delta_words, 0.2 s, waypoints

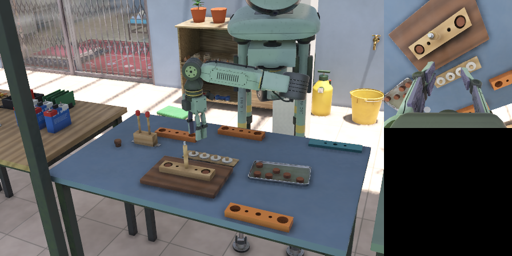R -23 666 1420, -1 100 0, -55 0 83, 54. Base. Camera 826, -2 42 91, 100 6 0

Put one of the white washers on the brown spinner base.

R right 25 down 20 away 8 cw 9 B500500500
